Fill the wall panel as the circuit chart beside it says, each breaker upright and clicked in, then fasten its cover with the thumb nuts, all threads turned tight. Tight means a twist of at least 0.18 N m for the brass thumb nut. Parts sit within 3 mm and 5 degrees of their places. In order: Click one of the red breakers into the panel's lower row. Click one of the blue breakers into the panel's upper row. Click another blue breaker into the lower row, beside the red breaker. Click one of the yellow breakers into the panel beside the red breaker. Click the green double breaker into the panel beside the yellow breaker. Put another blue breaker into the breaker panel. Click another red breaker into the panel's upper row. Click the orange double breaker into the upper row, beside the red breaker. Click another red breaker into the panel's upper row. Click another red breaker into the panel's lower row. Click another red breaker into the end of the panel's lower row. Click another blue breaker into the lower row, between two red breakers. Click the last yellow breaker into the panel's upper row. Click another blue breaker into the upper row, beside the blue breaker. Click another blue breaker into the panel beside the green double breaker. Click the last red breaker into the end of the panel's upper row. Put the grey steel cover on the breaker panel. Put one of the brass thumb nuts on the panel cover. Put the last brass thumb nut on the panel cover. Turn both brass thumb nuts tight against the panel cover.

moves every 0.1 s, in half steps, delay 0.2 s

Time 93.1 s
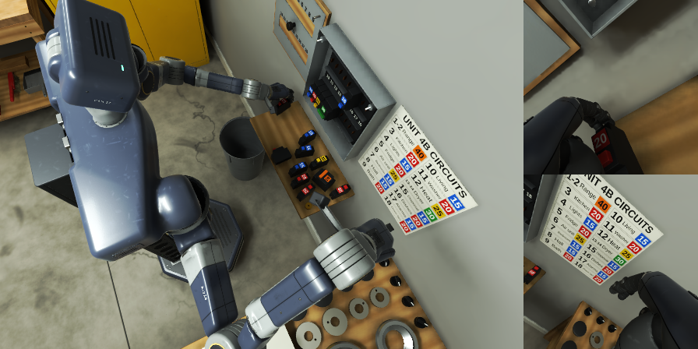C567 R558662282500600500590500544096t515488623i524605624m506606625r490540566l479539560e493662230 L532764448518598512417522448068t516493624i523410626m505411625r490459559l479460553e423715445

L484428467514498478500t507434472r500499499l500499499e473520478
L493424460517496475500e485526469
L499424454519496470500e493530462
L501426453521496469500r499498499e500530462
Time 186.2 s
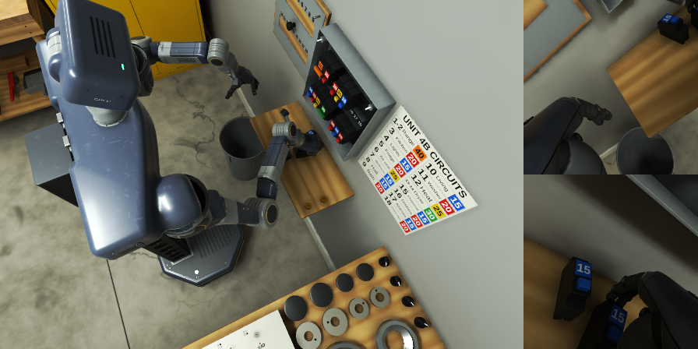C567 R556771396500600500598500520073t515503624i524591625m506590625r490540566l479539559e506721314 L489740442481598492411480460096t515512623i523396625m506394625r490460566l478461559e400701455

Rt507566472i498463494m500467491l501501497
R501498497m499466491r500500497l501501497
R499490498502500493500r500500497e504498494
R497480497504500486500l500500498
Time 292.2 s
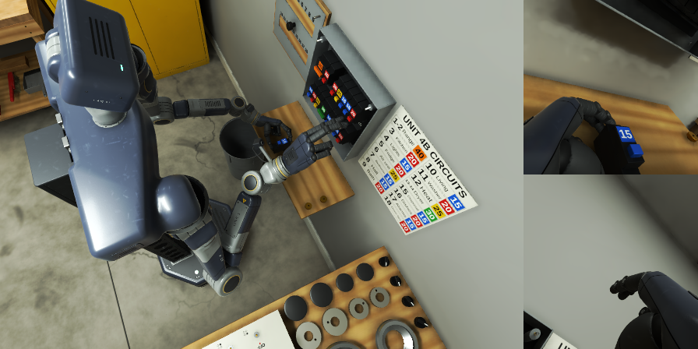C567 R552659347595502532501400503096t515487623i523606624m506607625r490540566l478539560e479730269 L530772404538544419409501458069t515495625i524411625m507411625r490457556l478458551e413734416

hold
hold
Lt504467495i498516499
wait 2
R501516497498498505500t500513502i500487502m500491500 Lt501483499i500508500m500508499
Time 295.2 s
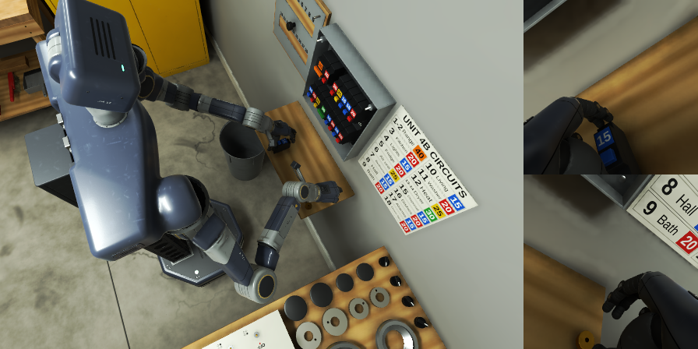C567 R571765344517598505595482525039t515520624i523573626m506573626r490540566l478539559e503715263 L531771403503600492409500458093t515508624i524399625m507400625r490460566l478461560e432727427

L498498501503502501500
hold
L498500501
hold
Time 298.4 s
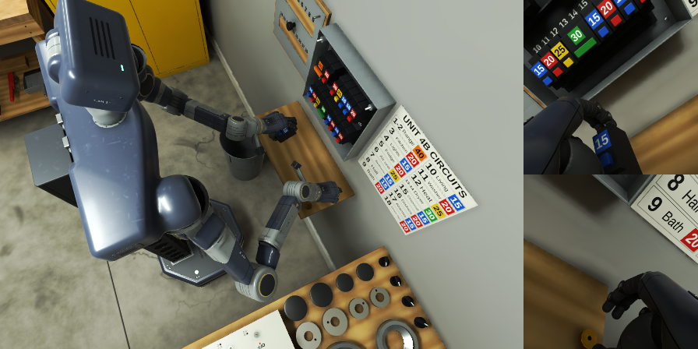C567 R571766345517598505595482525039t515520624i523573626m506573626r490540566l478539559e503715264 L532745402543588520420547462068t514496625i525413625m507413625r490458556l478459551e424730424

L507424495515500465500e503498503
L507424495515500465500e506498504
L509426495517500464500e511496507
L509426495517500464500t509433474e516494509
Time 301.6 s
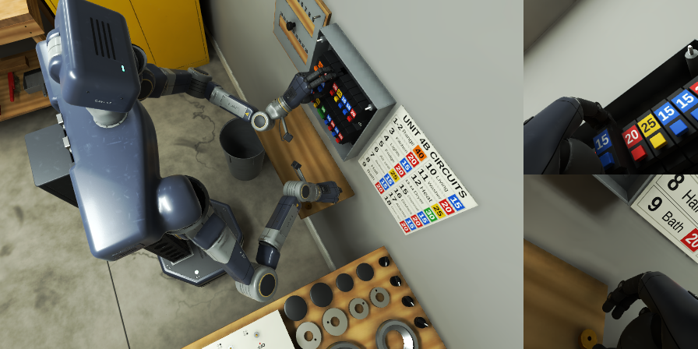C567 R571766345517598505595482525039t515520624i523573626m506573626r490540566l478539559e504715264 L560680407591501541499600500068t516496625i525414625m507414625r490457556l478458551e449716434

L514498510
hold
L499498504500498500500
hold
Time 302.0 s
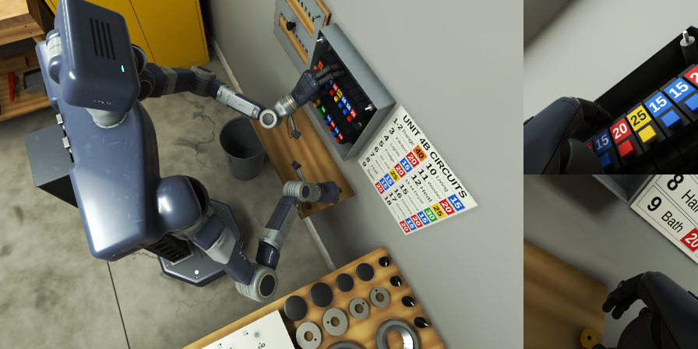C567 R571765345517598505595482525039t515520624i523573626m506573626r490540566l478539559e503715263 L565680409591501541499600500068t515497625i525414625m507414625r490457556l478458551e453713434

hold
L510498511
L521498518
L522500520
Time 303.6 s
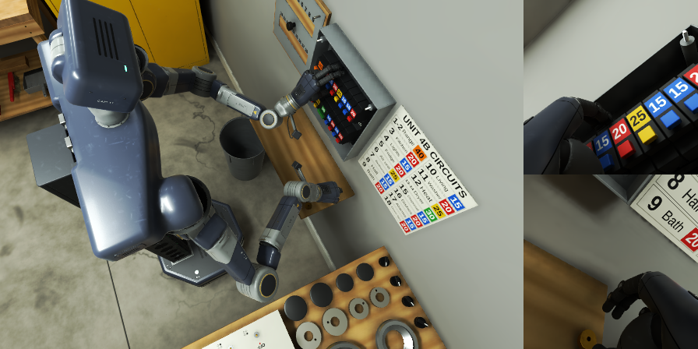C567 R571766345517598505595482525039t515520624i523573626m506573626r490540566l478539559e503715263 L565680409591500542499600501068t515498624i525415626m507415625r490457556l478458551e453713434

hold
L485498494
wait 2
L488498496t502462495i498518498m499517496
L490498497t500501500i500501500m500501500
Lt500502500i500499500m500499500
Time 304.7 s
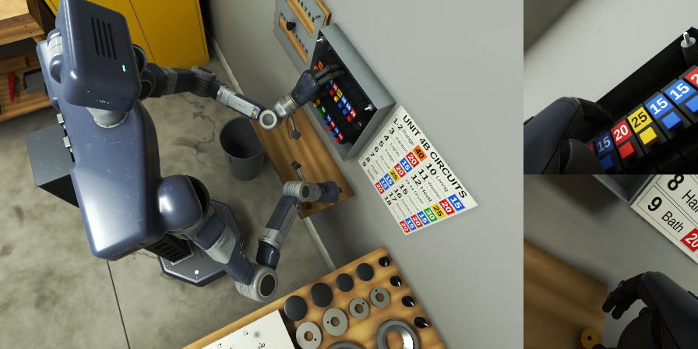C567 R571765345517598505595482525039t515520624i523573626m506573626r490540566l478539559e503715263 L564680409591500542500600501074t515502624i525413626m507413625r490457556l478458551e452714433

L431498490506492504500t500512498i499488500m499484500r500501505l500502504
L427496517513478512500i499490498r500501503l501502506
L429494546522464520500t500503499r500500506
L434496567528456526500t500498501l501500504
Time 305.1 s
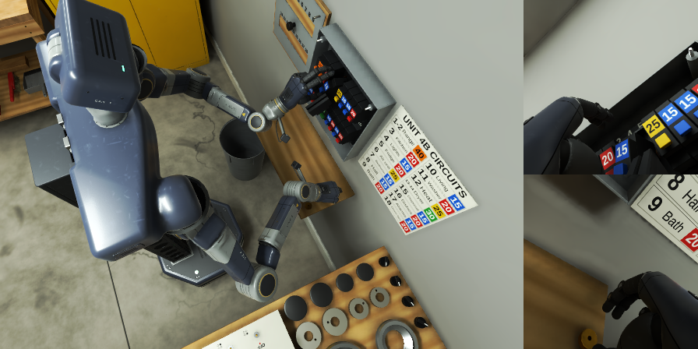C567 R571766345517598505595482525039t515520624i523573626m506573626r490540566l478539559e503715263 L553680406590501544498600503096t515512623i525398626m507399625r490460559l478460553e445718434

L440498578529452530500r500500505e454512508
L444502583528450533500r500500502l500500502e460506507
L445504587526450538500e461506505
L447506586523454543500e465506504
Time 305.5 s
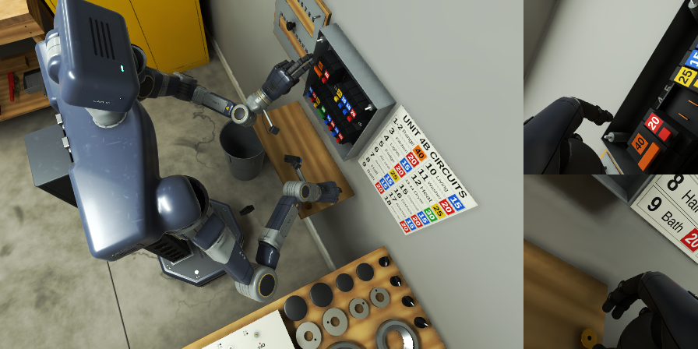C567 R571765345517598505595482525039t515520624i523573626m506573626r490540566l478539559e504715264 L538680421571505570476595517096t515514622i524399626m506394625r490460565l479461558e433722435

L447508586521456543500e468502505
L448514582521458548500e471498508
L448518577518460553500e474496509
L450522575515464556500e477494512
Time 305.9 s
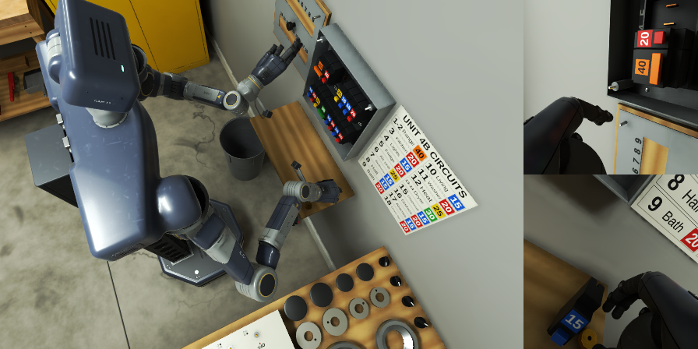C567 R571765345517598505595482525039t515520624i523573626m506573626r490540566l478539559e504715264 L526681441540507592442579519096t515513623i524399626m506394625r490460566l478461560e425723436

L451522572514470559500e477488519
L455524564513476561500e479484524
L460526556512482564500e480478528
L465528550510488566500e481472532
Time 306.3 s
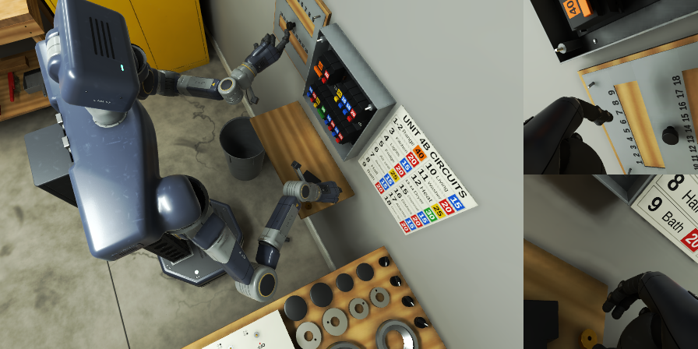C567 R571766345517598505595482525039t515520624i523573626m506573626r490540566l478539559e503715264 L514686458510506599411545507096t515513623i524399626m506394625r490460566l478461560e419722439

L470528547510494566500e481464536
L478526539510502564500
L485524535508510565500
L491522529510516564500
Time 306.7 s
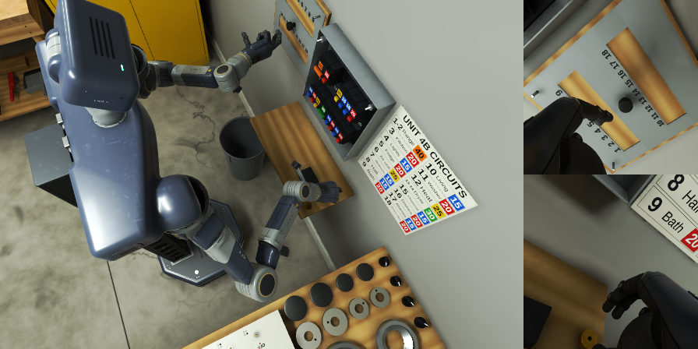C567 R571765345517598505595482525039t515520624i523573626m506573626r490540566l478539559e504715264 L506692470499499600400497499096t515513623i524399626m506394625r490460566l478461560e414716446

L496520525511522562500
L502516523512528559500
L507512519513532557500
L512508515515536554500
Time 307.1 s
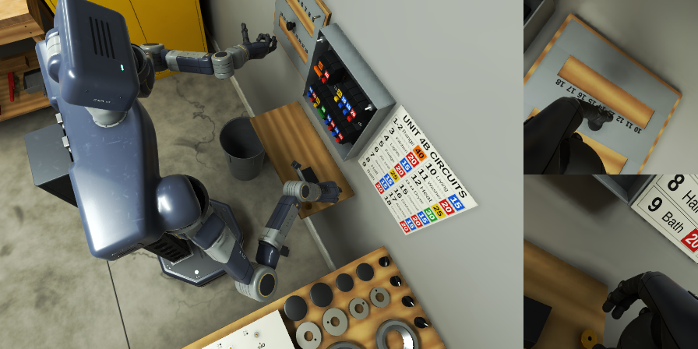C567 R571765345517598505595482525039t515520624i523573626m506573626r490540566l478539559e503715264 L505697477513493599414450508096t515513623i524399626m506394625r490460566l478461560e409704455

L515506512515540550500
L517502511518544547500e480404528
L520496508521548543500e483398523
L520492508524550538500e484402514
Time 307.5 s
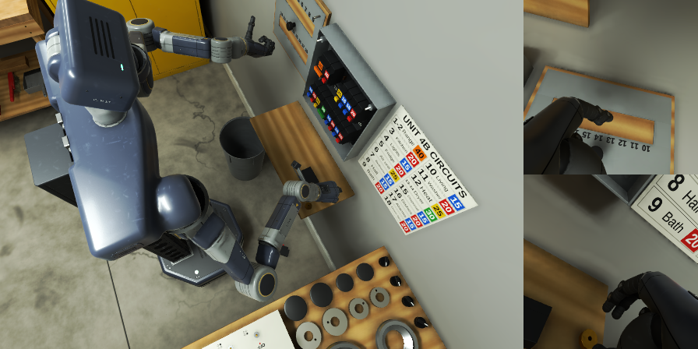C567 R571765345517598505595482525039t515520624i523573626m506573626r490540566l478539559e503715264 L509699480542492591445418519096t515513623i524399626m506394625r490460566l478461560e404687462

L519490506527550535500e490400508
L519488506528550533500e496396501
L517486507527550529500
L513486506522540522500
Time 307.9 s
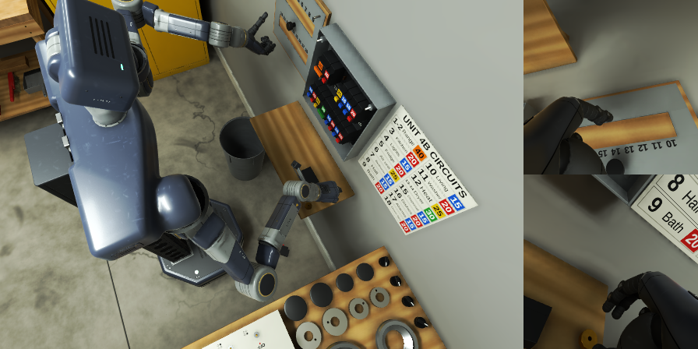C567 R571765345517598505595482525039t515520624i523573626m506573626r490540566l478539559e503715264 L515698481574495567480403515096t515513623i524399626m506394625r490460566l478461560e400665466

L510488503515526514500
L504494499508512506500
L499498498503504501500
hold
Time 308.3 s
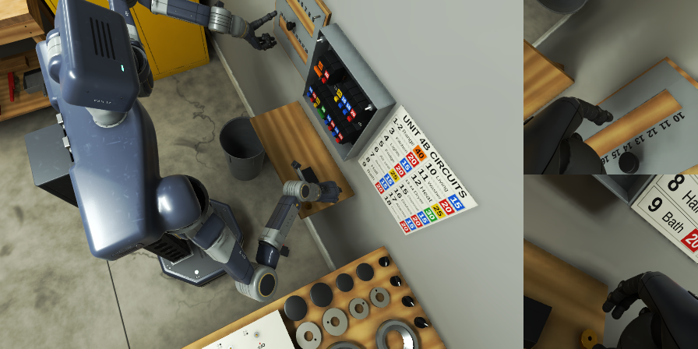C567 R571765345517598505595482525039t515520624i523573626m506573626r490540566l478539559e504715263 L519696482590500543499400501096t515513623i524399626m506394625r490460566l478461560e401647464

hold
hold
L499498496
L501498496
L500496494
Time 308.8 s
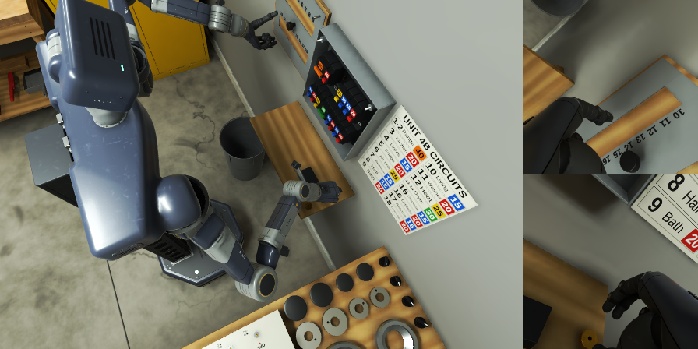C567 R571765345517598505595482525039t515520624i523573626m506573626r490540566l478539559e504715263 L519696482591500541500400500096t515513623i524399626m506394625r490460566l478461560e401646464

hold
hold
hold
hold
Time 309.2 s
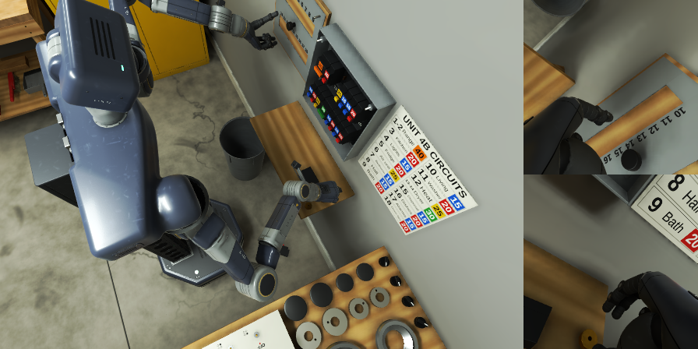C567 R571765345517598505595482525039t515520624i523573626m506573626r490540566l478539559e504715263 L520696481591500541500400500096t515513623i524399626m506394625r490460566l478461560e401646464

R497500499498498501500
R496500499496496501500e501500504
R494500502494492502500e498502507
R492500503492488503500e498504507
R489502504491484503500e500506506
R487502505489480504500e499506509
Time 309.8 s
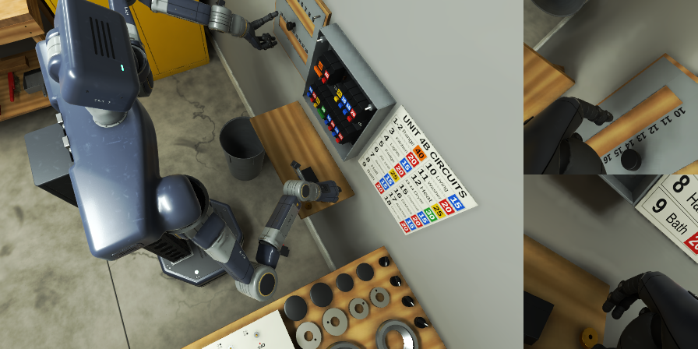C567 R570766345516599502594484529039t515520624i523573626m506573626r490540566l478539559e503715264 L520696481591500541500400500096t515513623i524399626m506394625r490460566l478461560e401646464

R487500506487476505500e498508511
R486500507484472503500e498508511
R484500510484468503500e498510511
R482498510484466503500e496510512
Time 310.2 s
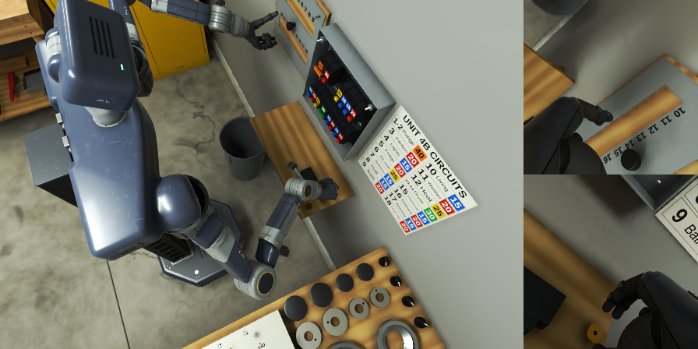C567 R568766346513599496589490544039t515520624i523573626m506573626r490540566l478539559e503717265 L520696481591500541500400500096t515513623i524399626m506394625r490460566l478461560e401646464

R481496511486462503500e496510512
R481494513486458503500e496510512
R482494515487456500500e494512515
R483492517489452498500e494512515
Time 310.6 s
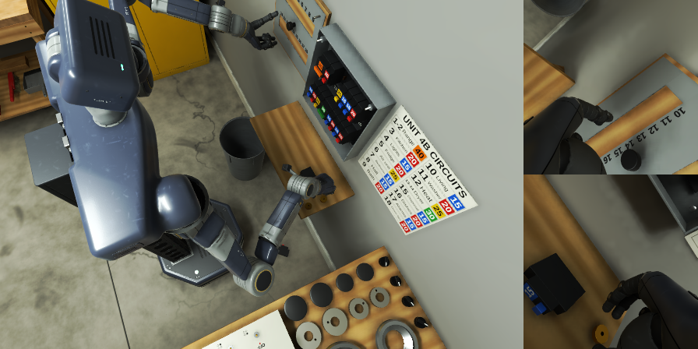C567 R564766349513598487575499566039t515520624i523573626m506573626r490540566l478539559e502719268 L520696481591500541500400500096t515513623i524399626m506394625r490460566l478461560e401646464

R483490517492450494500e494510513
R483488519494450494500e492510513
R485486518495450491500e493510515
R488486519497452491500e494510515
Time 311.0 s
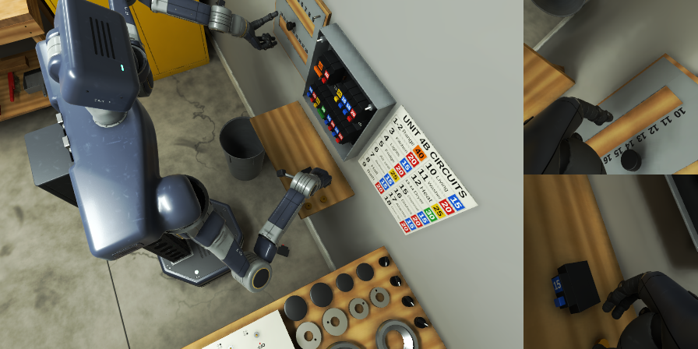C567 R561764352520597485547504588039t515520624i523573626m506573626r490540566l478539559e500722271 L520696481591500541500400500096t515513623i524399626m506394625r490460566l478461560e401646464

R488484519500452487500e494510513
R489482518502454487500e491510511
R491480518503456484500e494508513
R492482520505460483500e493508511
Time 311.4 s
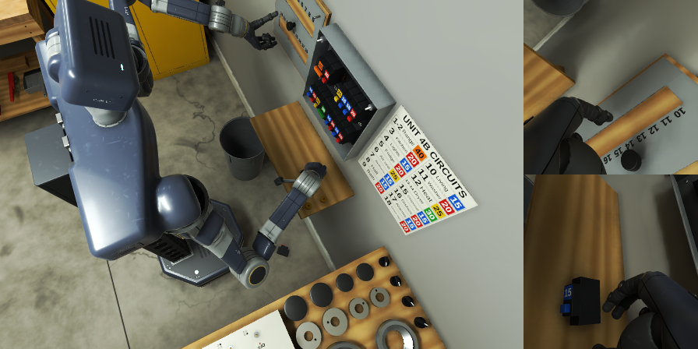C567 R559761357531595492512504599039t515520624i523573626m506573626r490540566l478539559e498724273 L520696481591500541500400500096t515513623i524399626m506394625r490460566l478461560e401646464

R493482517507464483500e495508510
R494482515507466483500e495506510
R494482515507470485500e497504510
R496484512506476487500e496504508
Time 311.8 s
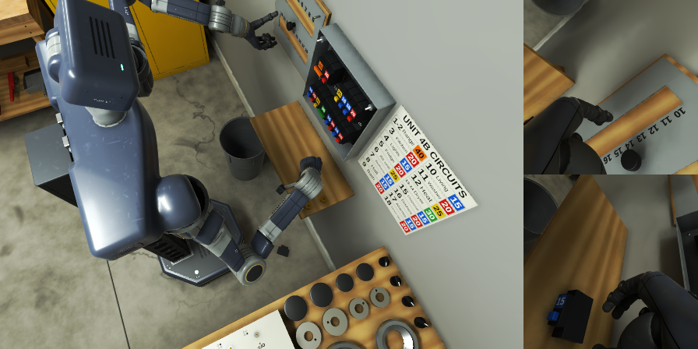C567 R558757362543590507482501598039t515520624i523573626m506573626r490540566l478539559e496726276 L520696481591500541500400500096t515513623i524399626m506394625r490460566l478461560e401646464

R497486510504480488500e498504507
R498488507505484490500e499502504
R498492505504490492500e499502503
R498496501502494495500e499500503
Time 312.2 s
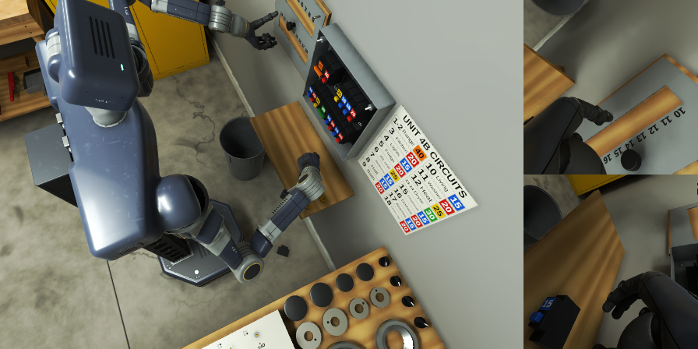C567 R557753366550584520463500593039t515520624i523573626m506573626r490540566l478539559e495727278 L520696481591500541500400500096t515513623i524399626m506394625r490460566l478461560e401646464

hold
R499498498
hold
hold
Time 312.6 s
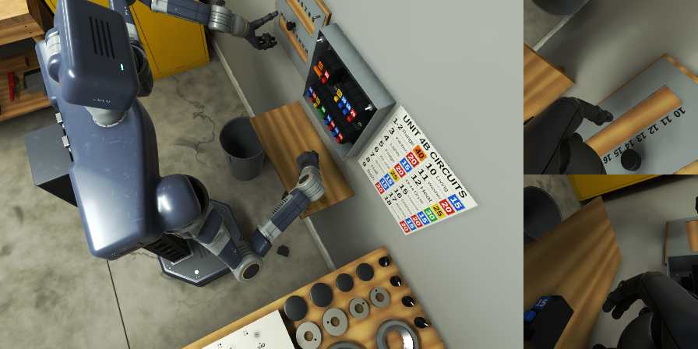C567 R557752367552582524458500591039t515520624i523573626m506573626r490540566l478539559e494727278 L520696481591500541500400500096t515513623i524399626m506394625r490460566l478461560e401646464

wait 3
R499500496
hold
hold
R499502498t500499500i500501500m500502500 L486498490
R499506498t500491500i500510500m500510500 L470498481499498503500
R497510497t500482500i500518500m500518500 L453500463493494505500
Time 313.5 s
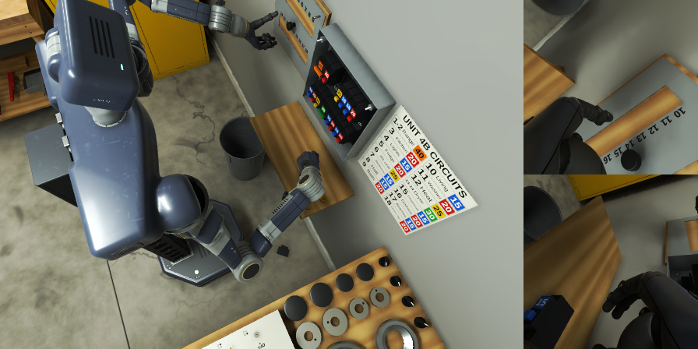C567 R557752367552582524458500591039t515520624i523574626m506573626r490540566l478539559e494727278 L519696481591500541500400500096t515513623i524399626m506394625r490460566l478461560e402646464

R497514497t500476500i500524500m500524500 L448504442488488508500e477506495
R499516496t500480500i500518500m500519500 L455506425479480514500e499512503
R499516498i500511499m500511499 L466508414471472519500e529514511
R501518497 L472510408465468523500e554516515
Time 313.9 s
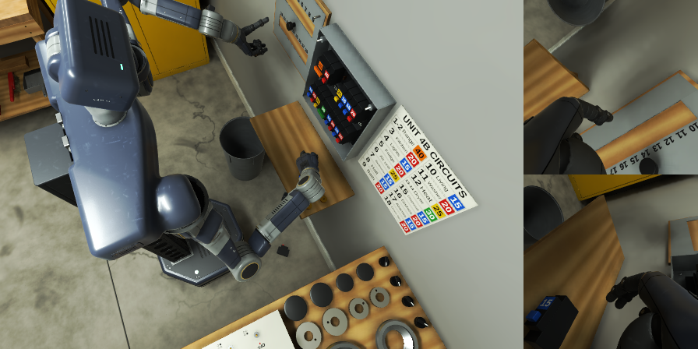C567 R557755367552582524458500591080t515500625i523595626m506594626r490540566l478539559e493728278 L509697472588508547505400507096t515513623i524399626m506394625r490460566l478461560e396645463

R499518498i500501500 L475512405464468523500e567520515
R499516498 L475512405464468523500e574520512
R497516499 L474512407465466523500e579510508
R497514499 L474510407466466524500e578500505
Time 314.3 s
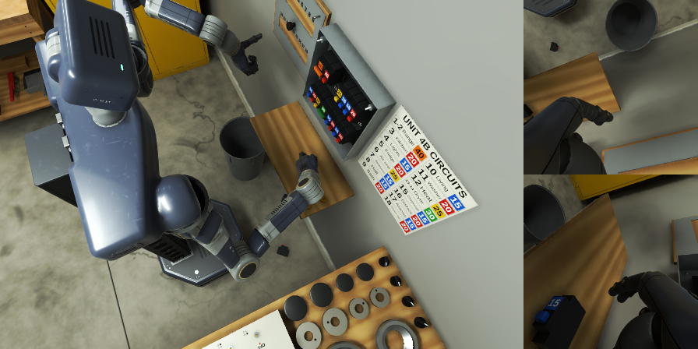C567 R557759367552582524458500591094t515492624i523602625m506601625r490540566l478539559e492729279 L503700453572535560515408535096t515513623i524399626m506394625r490460566l478461560e404649465

R499516496 L474510407464466525500e574498500
R499516498 L475512409464466523500e566506496
R497516499 L475512411465468523500e561510494
R496516499 L476512413465468523500e553514494
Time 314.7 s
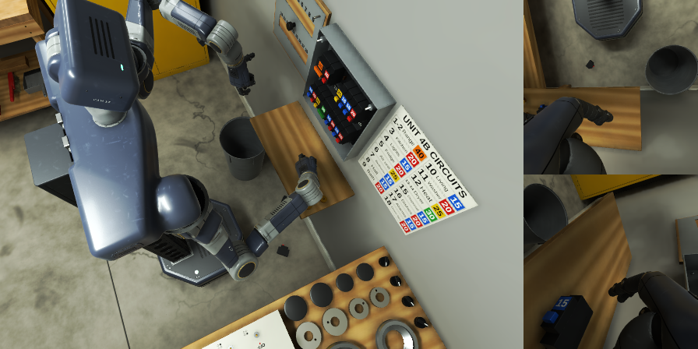C567 R557763367552582524458500591094t515492624i523601626m506601625r490540566l478539559e491729279 L496704433547562562518424562096t515513623i524399626m506394625r490460566l478461560e421649466

R497516499 L476512413465468523500e549520494
R499516498 L476514417465468523500e539524495
R497516499 L476512426469472519500
R497516499 L484508446477478514500
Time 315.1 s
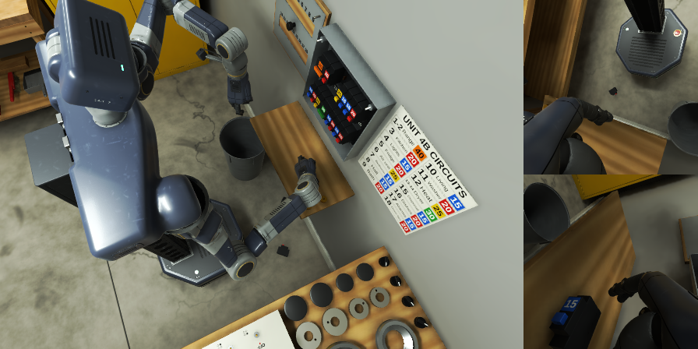C567 R557767367552582524458500591094t515492624i523601626m506601625r490540566l478539559e490730280 L490708414520583551512446583096t515513623i524399626m506394625r490460566l478461560e433652464

R497518499 L488506466484486510500
R498522501 L494504483
R498524501 L496500495498498501500
R497524499 L497498499
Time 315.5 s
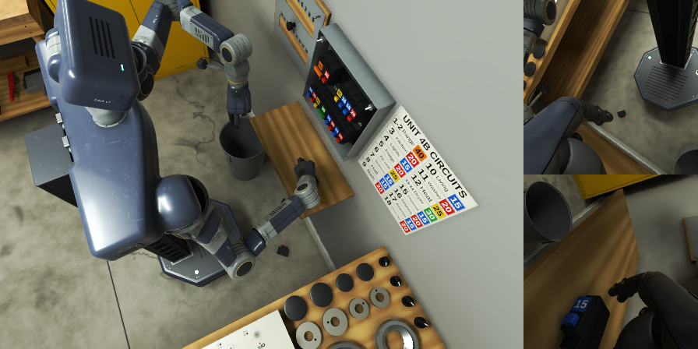C567 R557771367552582524458500591094t515492624i523601626m506601625r490540566l478539559e489731280 L486710403505592539504461592096t515513623i524399626m506394625r490460566l478461560e437657464

R499522498
R499516498
R497508499
hold
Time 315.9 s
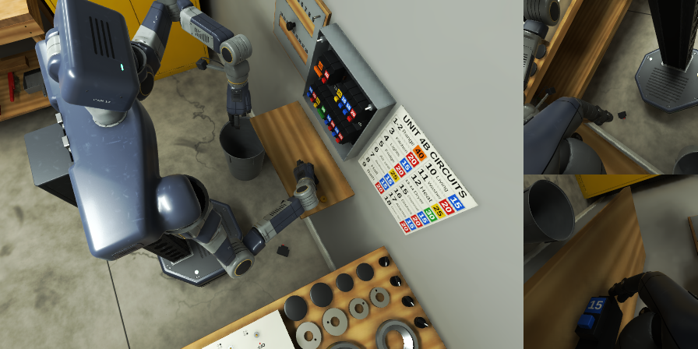C567 R558776367552582524458500591094t515492624i523601626m506601625r490540566l478539559e488731281 L486710403504592539503461592096t515513623i524399626m506394625r490460566l478461560e437657464

R497500499
L497500499
hold
hold
hold
L498500501
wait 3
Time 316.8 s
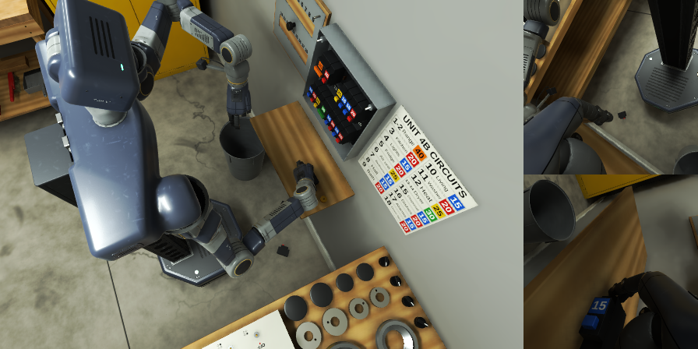C567 R557777367552582524458500591094t515492624i523601626m506601625r490540566l478539559e487731281 L486710403505592539503461592096t515513623i524399626m506394625r490460566l478461560e437657464

Rt500504500i500496500m500495500
hold
Rt500504500i500496500m500495500
Rt500504499i500497499m500495500
Rt500504500i500497500m500495500
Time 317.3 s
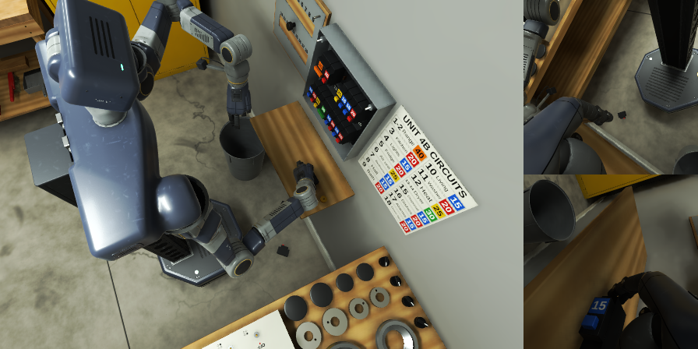C567 R557777367552582524458500591086t515496625i523597626m506597625r490540566l478539559e487731281 L486711403505592539503461592096t515513623i524399626m506394625r490460566l478461560e437657464

Rt500505500i500496500m500495500
Rt500506500i500495500m500495500
Rm500495500
Rt500505500i500496500m500495500
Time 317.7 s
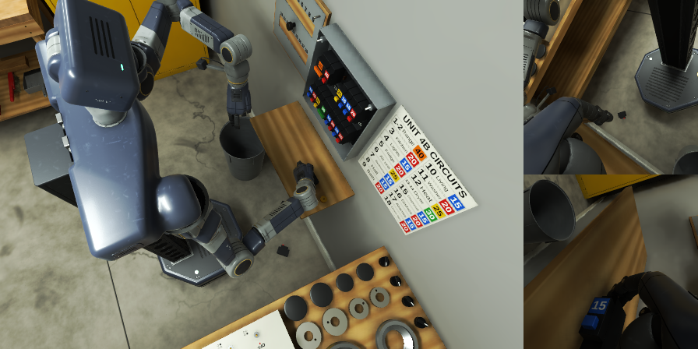C567 R557777367552582524458500591077t515501624i523593626m506592625r490540566l478539559e487731281 L486711403505592539503461592096t515513623i524399626m506394625r490460566l478461560e437657464

Rt500502500i501500500m500499500
Rt501527498i500488500m500488498r500500499l501500499
Rt503552488i499475498m500476495r500500497l501500497
Rt506567475i498464494m500466490
Rr500500497
Rt506565473i497462493m499463489r500500497l501500498
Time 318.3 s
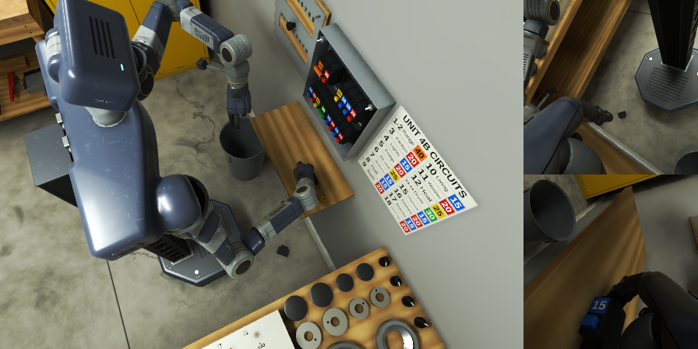C567 R557777367552582524458500591069t515505624i524590625m506590625r490540565l479539558e487731281 L486711403505592539503461592096t515513623i524399626m506394625r490460566l478461560e437657464

Rl501500498
Ri497463493r500500497l500500498
Rt508567472m499465489r500500497l500500498
hold
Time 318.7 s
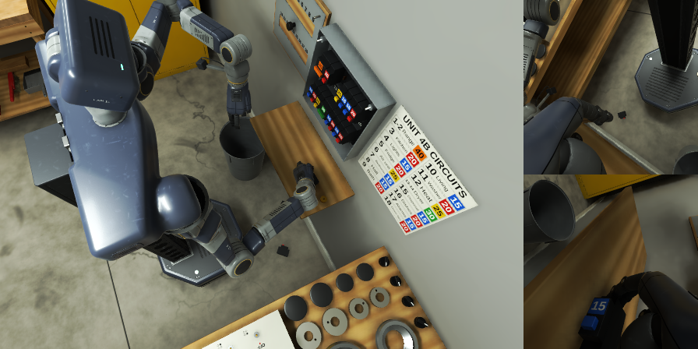C567 R557777367552582524458500591068t514505625i524588625m507588625r490540561l479539555e487731281 L486711403505592539503461592096t515513623i524399626m506394625r490460566l478461560e437657464

Rr500501497l500501498
hold
hold
R497494499r500501499l500501499
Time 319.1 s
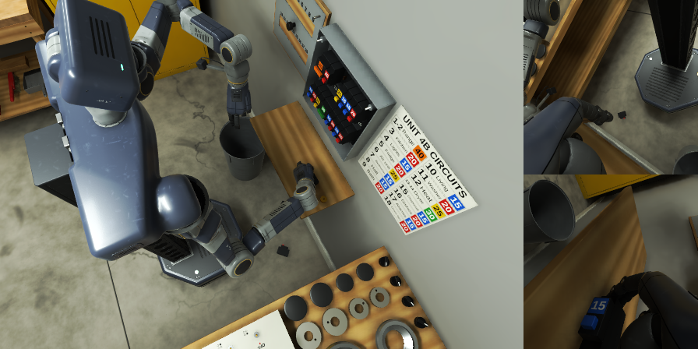C567 R557777367552582524458500591068t515505624i524588625m507588625r490540558l479540553e487731281 L486711403505592539503461592096t515513623i524399626m506394625r490460566l478461560e437657464

R497484499
R499470498501500502500
R497458497505504507500i497466494m498466490r499502499l500501499
R496456495507512514500
